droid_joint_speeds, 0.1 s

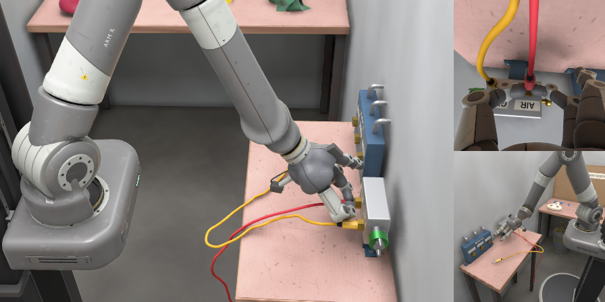R joints -47 29 -31 132 17 -17 -74, 603 112 80, 64 -5 -77, 3 100 -3, 6, tips 0 -17 155, 30 95 176, 0 12 158, -30 108 170. Torso joints 775. Camera 422 -754 969, -6 76 -65, 100 5 -4

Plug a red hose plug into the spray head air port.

[-0.02, -0.01, -0.01, 0.05, 0.02, -0.04, 0.02, 0.83, 0.000, -0.030, 0.016, 0.000, 0.083, -0.047, 0.000, 0.033, 0.011, 0.000, 0.053, -0.042, 0.000]
